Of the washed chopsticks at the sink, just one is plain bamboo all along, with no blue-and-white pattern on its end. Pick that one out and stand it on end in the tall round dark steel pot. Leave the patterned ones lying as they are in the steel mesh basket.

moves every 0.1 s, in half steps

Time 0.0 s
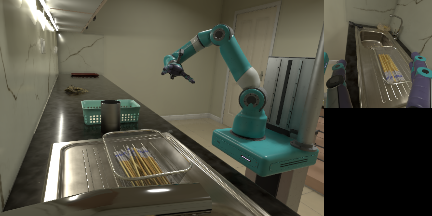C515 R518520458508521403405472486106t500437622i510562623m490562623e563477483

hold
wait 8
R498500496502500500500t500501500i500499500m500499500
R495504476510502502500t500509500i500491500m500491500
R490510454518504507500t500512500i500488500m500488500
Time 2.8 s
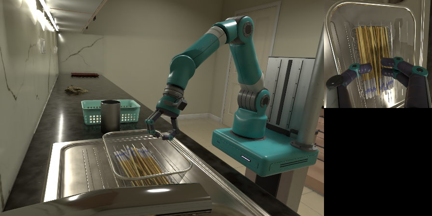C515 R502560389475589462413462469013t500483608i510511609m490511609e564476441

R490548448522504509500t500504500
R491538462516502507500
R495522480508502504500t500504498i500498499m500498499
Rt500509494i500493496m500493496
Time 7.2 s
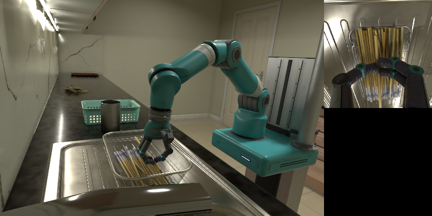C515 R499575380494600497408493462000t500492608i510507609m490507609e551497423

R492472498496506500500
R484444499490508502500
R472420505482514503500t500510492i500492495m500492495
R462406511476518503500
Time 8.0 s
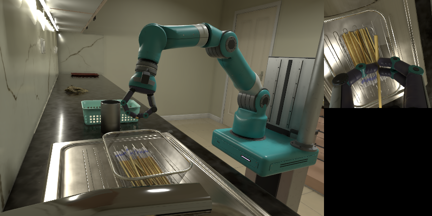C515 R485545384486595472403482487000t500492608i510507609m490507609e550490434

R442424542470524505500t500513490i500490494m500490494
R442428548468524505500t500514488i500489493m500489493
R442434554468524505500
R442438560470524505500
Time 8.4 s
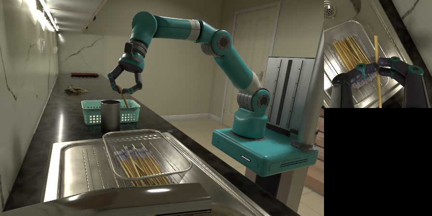C515 R473529394477586454403478508000t500492608i510506609m490507609e548488443

R444442564470524507500
R443444568470526507500t500515487i500488492m500488492
R445448574470526505500
R445452576468524505500
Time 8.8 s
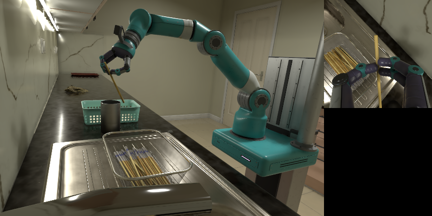C515 R461517408464574443407479530000t500493608i510506609m490507609e545488452

R447458580468524507500
R449462586470524507500
R451466590470526505500
R450470594468526505500
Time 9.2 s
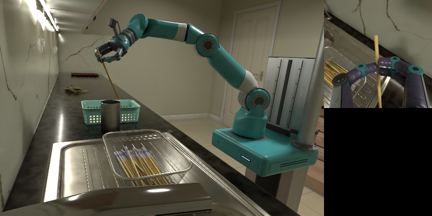C515 R450509425451558435415485550000t500493608i510506609m490507609e542490462

R450476596470524505500
R452482598472524507500
R456488594472522507500
R461492589476520505500
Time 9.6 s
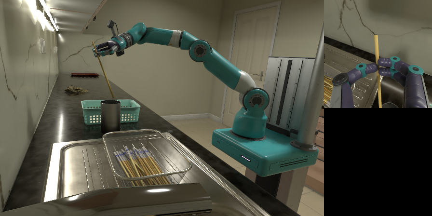C515 R441504445438542434425494566000t500493608i510506609m490507609e539495472

R469498573482516503500
R476500553486512503500
R487500528
hold
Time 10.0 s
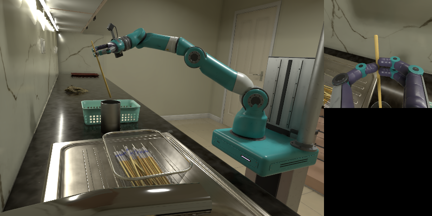C515 R435504457432534435431500572000t500493608i510506609m490507609e536501478

hold
hold
R500520500498500500500
R502542502498500502500
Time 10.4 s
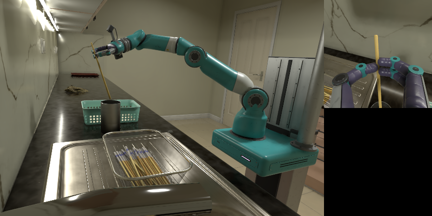C515 R435507457432534435431500572000t500493608i510506609m490507609e536501478

R508560506496500504500
R512568510494500508500
R515578515492500510500
R515582517492500508500
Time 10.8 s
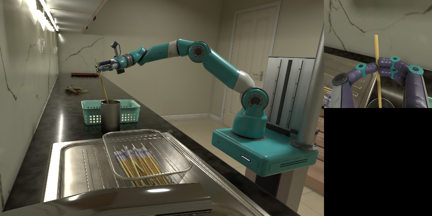C515 R437519458430527434431500572000t500493608i510506609m490507609e540496478

R512580512494500506500
R508574506496500504500
R504562502
R502552502
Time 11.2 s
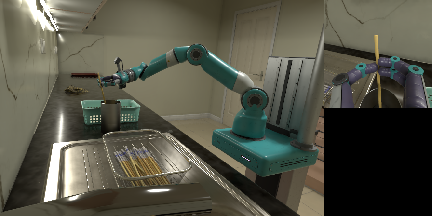C515 R439535460429523433431500573000t500493608i510506609m490507609e538498480

R500540500
R500530500
hold
R502508500
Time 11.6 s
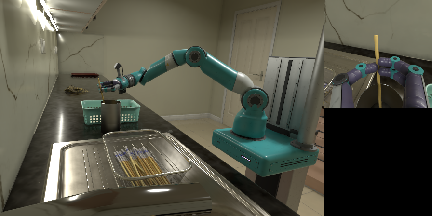C515 R439540460429522433431500573000t500493608i510506609m490507609e537501481

hold
hold
Rt500508494i500494497m500494497
Rt500499500i500499500m500499500
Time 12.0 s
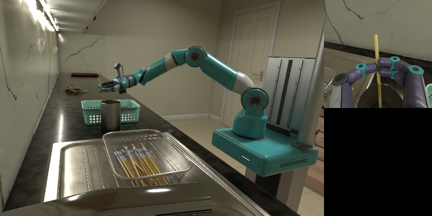C515 R439540460429523433431500572000t500492608i510506610m490507609e537501481

Rt500498500i500502500m500501500
Rt500497500i500503500m500503500
Rt500496500i500505500m500505500
Rt500491500i500510500m500510500
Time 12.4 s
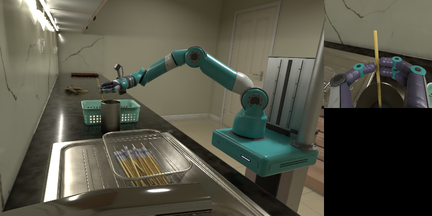C515 R439541460429523433431500573007t500489609i510510610m490510609e537501481

Rt500484500i500517500m500517500
Rt500480502i500521501m500521501
Rm500516501
hold
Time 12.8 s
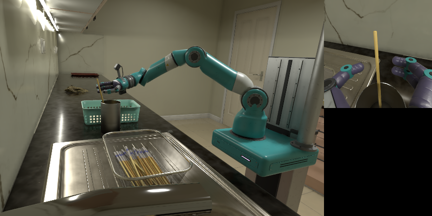C515 R439541460429523433431500573044t500470610i510528611m490528610e537501481

hold
Rt500499499i500501500
hold
hold
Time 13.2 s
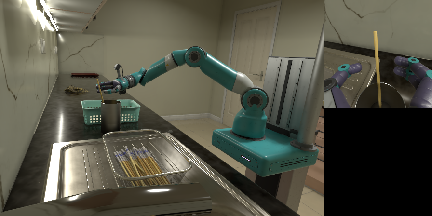C515 R439541460429523433431500572050t500467610i510532611m490532610e537501481

R504498504
R512494510
R521486521
R531480531
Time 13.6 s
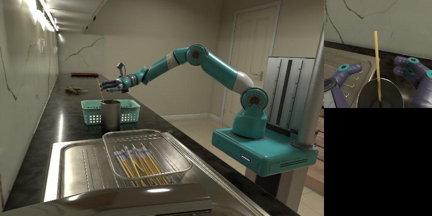C515 R442539463429523433431500573050t500467609i510532611m490532610e539499482

R541476540
R546474544
R543474540
R535480533500498500500
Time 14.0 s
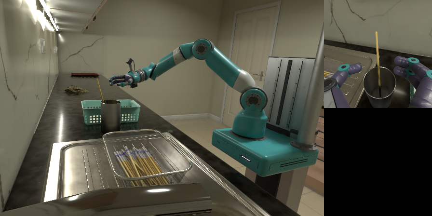C515 R451533472429523433431500573050t500467609i510532611m490532610e545492485

R523486521
R510494510
hold
hold
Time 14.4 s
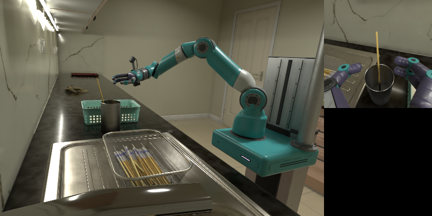C515 R453532474430523433431500572050t500467609i510532611m490532610e547491487

hold
hold
hold
hold
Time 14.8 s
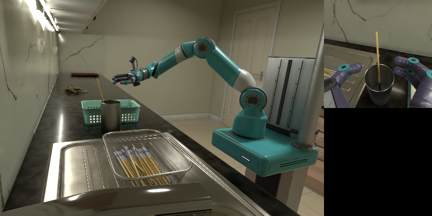C515 R453532474430523433431500572050t500467609i510532611m490532610e547491487

hold
hold
hold
hold
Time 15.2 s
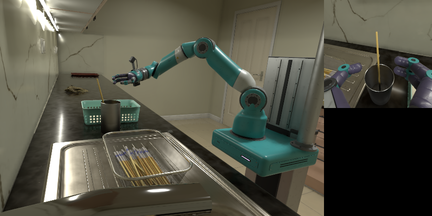C515 R453532474430523433431500572050t500467609i510532611m490532610e547491487

hold
hold
hold
hold
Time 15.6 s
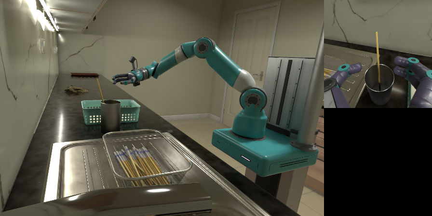C515 R453532474430523433431500572050t500467609i510532611m490532610e547491487

done
